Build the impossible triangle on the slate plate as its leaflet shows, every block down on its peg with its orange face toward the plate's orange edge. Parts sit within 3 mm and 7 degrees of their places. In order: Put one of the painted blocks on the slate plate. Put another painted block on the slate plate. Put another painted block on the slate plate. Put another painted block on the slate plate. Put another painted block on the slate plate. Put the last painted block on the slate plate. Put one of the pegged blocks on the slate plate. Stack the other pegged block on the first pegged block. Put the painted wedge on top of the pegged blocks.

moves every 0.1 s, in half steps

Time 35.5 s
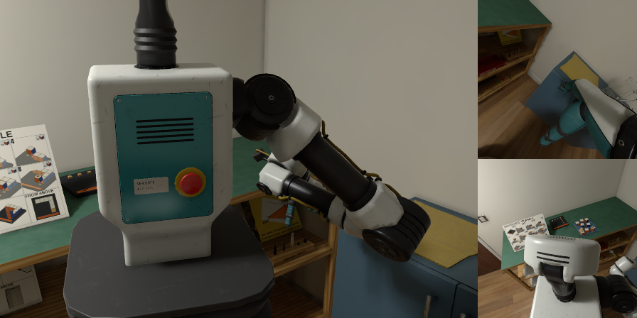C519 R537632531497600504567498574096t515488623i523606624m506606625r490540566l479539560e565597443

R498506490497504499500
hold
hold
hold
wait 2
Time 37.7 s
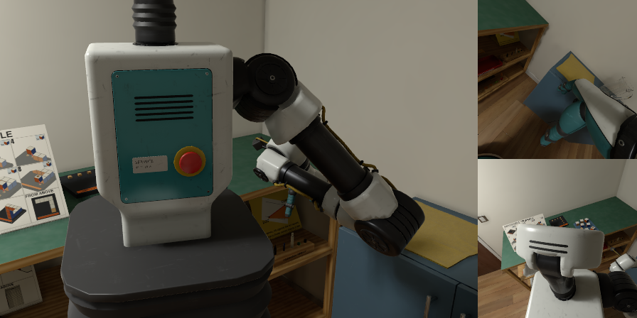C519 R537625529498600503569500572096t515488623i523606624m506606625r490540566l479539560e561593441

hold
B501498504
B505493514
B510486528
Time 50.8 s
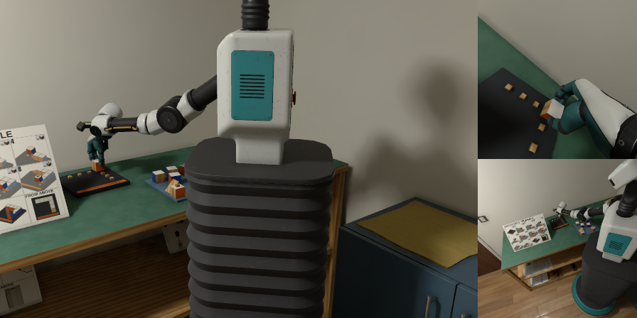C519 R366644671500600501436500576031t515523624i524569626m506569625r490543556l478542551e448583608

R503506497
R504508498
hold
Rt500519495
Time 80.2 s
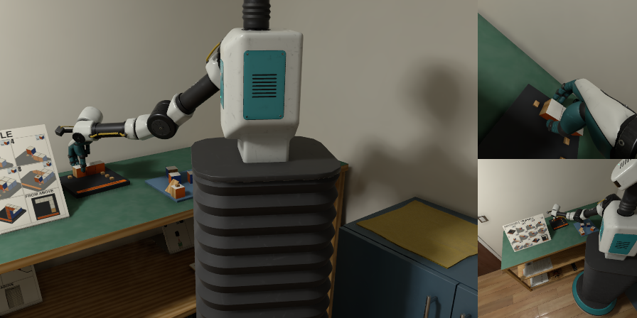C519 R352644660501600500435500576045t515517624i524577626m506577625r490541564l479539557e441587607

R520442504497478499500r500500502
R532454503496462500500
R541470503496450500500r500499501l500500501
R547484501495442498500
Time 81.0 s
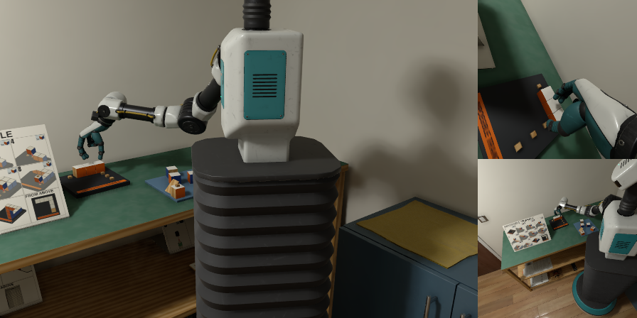C519 R366635661504600496403505524045t515517624i524577626m506577625r490540566l479539559e463588629

R556494499493440499500
R559496500495440498500
R561498499495440498500
R563498498495440498500
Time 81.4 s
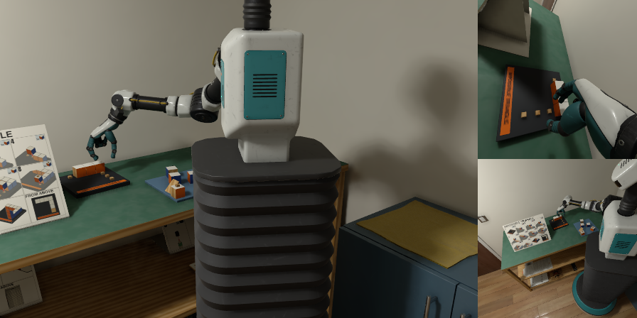C519 R375635661507600495401506490045t515517624i524577626m506577625r490540566l479539560e471581639

R565498497493440499500
R566498496493442499500
R569500497495442498500
R569500497495442498500
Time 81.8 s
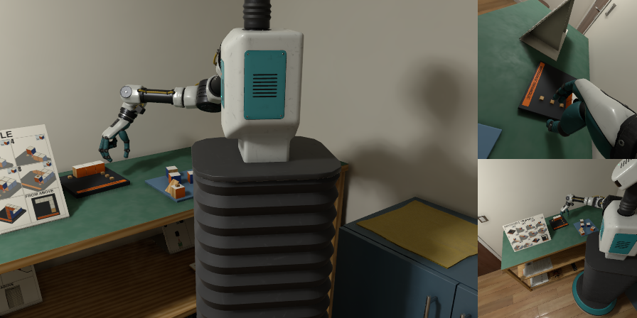C519 R389635661510599495415506447045t515517624i524577626m506577625r490540566l479539560e475574645

R571502497495440498500
R571502497495440498500
R572502498496440495500
R573500498496442495500
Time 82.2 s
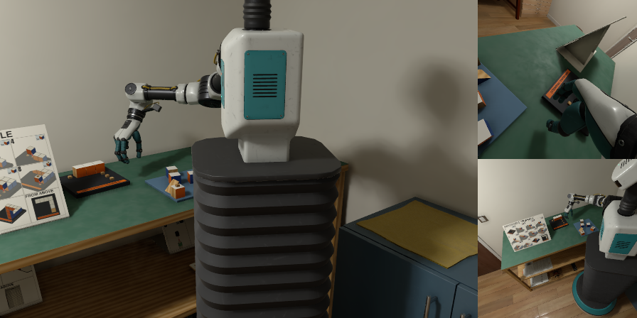C519 R402636661513599497442505418045t515517624i524577626m506577625r490540566l479539560e476572646

R573502498496442495500
R573502498496440495500
R572504498496440495500
R572504498498442495500
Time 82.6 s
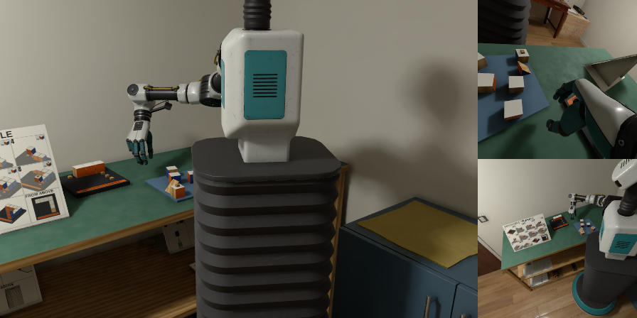C519 R416637661516599500479504402045t515517624i524577626m506577625r490540566l479539560e477571647

R571504501498442495500
R569502502498442495500
R566502501498442495500
R557502501498448495500
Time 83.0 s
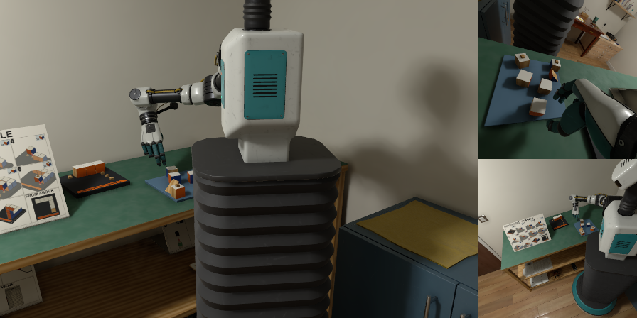C519 R429638662518598505518502402045t515517624i524577626m506577625r490540566l479539560e481571648

R546502499498458495500
R530500499498472495500
R519498498500484496500
R510498498501492497500
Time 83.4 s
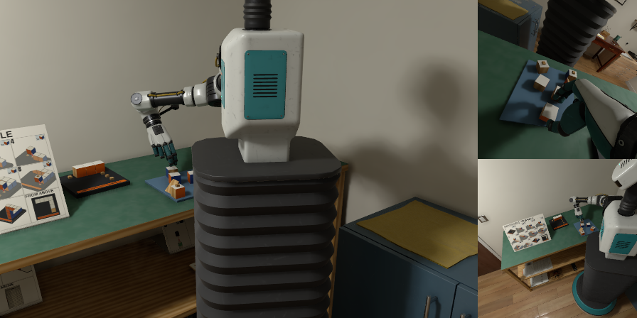C519 R435639662519598508539500408045t515517624i524577626m506577625r490540566l479539560e482572648

hold
hold
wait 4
R500496496
hold
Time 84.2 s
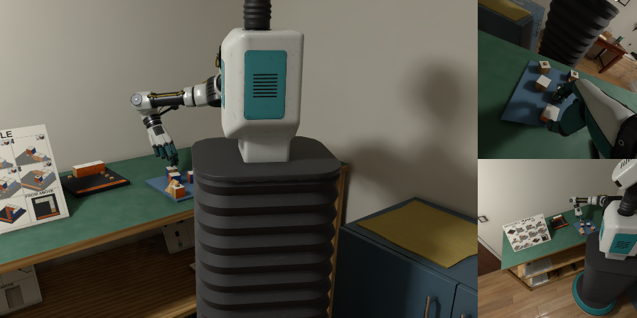C519 R436639662519598509540500408045t515517624i524577626m506577625r490540566l479539560e483572648

hold
hold
R500506496498500501500
R499518494498502501500
R499526494
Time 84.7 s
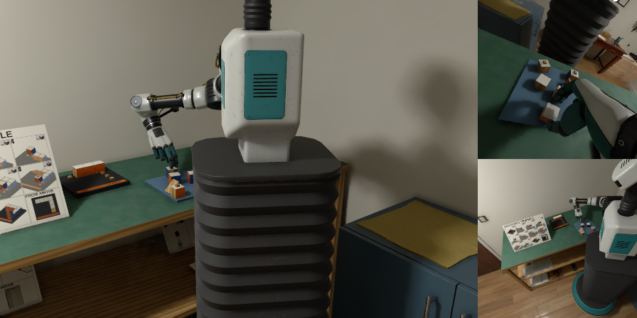C519 R436642662519598508539499408045t515517624i524577626m506577625r490540566l479539560e482574647

R499528498
R499526498
R500522496
R501514497
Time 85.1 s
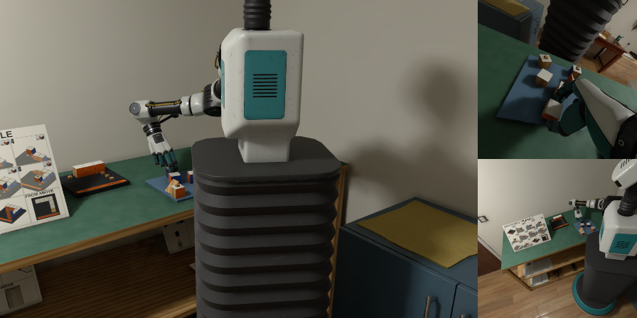C519 R435647662519598507539499408045t515517624i524577626m506577625r490540566l479539560e480579643

R503508497
R502502499
hold
hold
hold
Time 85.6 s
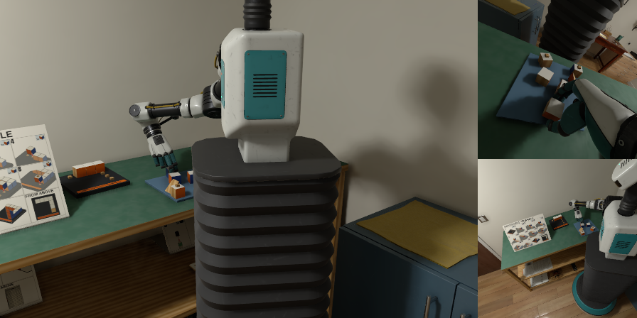C519 R435648662519598508539499408045t515517624i524577626m506577625r490540566l479539560e479580642

Rt500512500i500487500m500488500
hold
Rt500512500i500488500m500488500
Rt500503499i499498499m500500499
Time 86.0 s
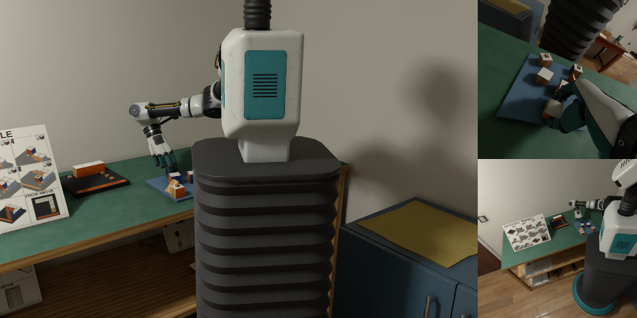C519 R435648662519598508539499408032t515522625i525568627m507569627r490540566l479539560e479580642

Rt501511497i499496498m500498498r500500498l500501498
R501498497t502518495i498493497m499495497r500500497l501500497
R500488496m499493497r500500497l501501497
R502472495t502518495i499489497m499491497r500500497l501501497
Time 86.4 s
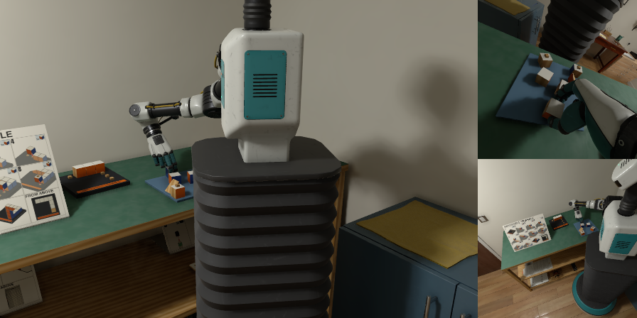C519 R435648662519598508539499408031t515524624i524570626m506570625r490540563l479539556e479580643

R498450496501502502500m500491497r500500497
R495430498501508502500r500500497l500500498
R478430495501522502500r500500497l500500498
R458452490500540500500
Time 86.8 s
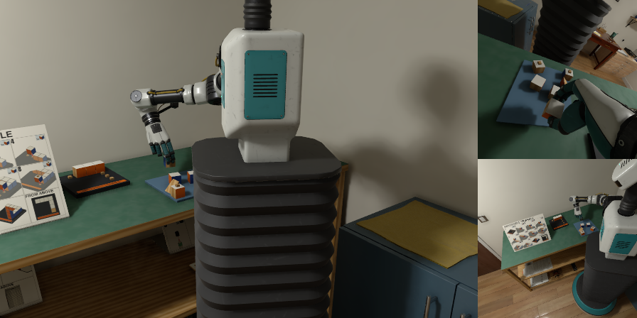C519 R433636661519598507531501405031t515523624i524569625m506569625r490540560l479540554e482570649

R439476486500554500500i498490498r500501497l500501498
R432488485500560500500
R430490486503562501500
R433488487502560499500r500501499l500501499
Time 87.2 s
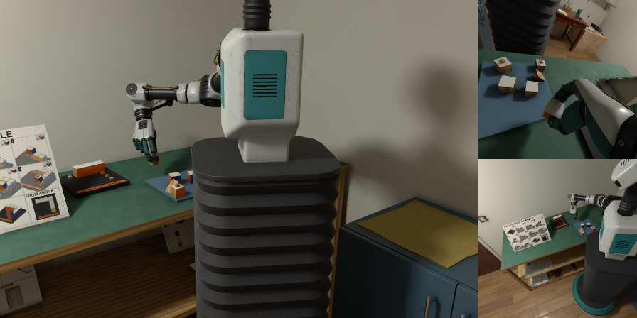C519 R421635659520598500496501400031t515523624i524569626m506569625r490541557l478541552e477571647

R431488487502560499500
R430488486500560500500
R428490486501560502500t501518496r500501499
R429490488502560499500
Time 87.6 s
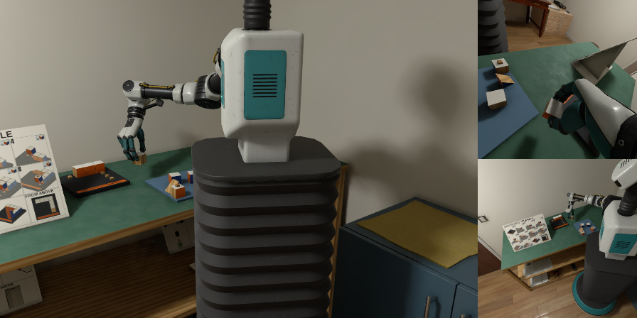C519 R405633656519598491453501412031t515523624i524569626m506569625r490542556l478542551e473572645

R428490491502560499500
R430490490502560499500
R430490490502560499500
R432492489502560499500
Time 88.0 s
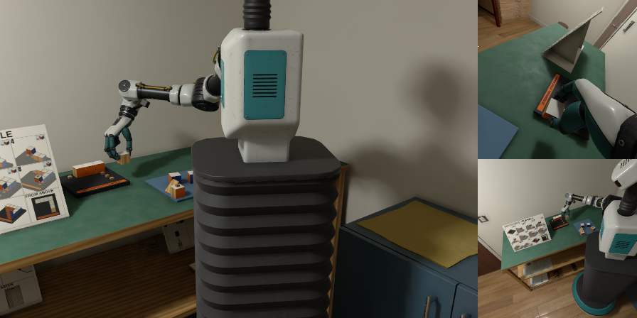C519 R391632655516597484422503438031t515523624i524569626m506569625r490542556l478542551e471574644

R431492492503560501500
R432492491503560501500
R435494492503560501500
R436496494503560501500
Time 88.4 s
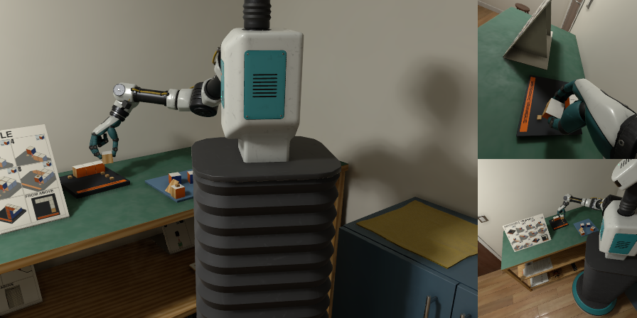C519 R378631653509597480404504474031t515523624i524569626m506569625r490542556l478542551e470578641

R437496496503560501500
R438496495503560501500
R441498496503560501500
R442502498503560503500
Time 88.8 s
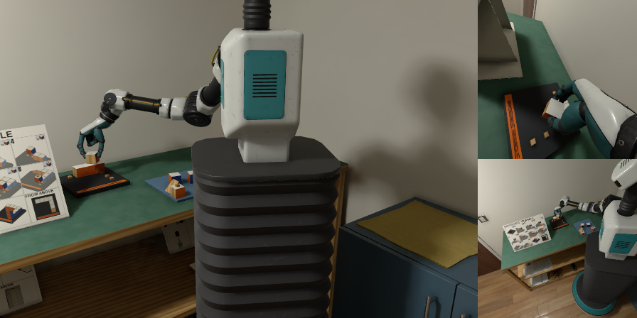C519 R365631653501598478401504514031t515523624i524569626m506569625r490542556l478542551e465584634

R443504499503562503500
R445506500503560503500
R445508500503560503500
R447508500503562503500
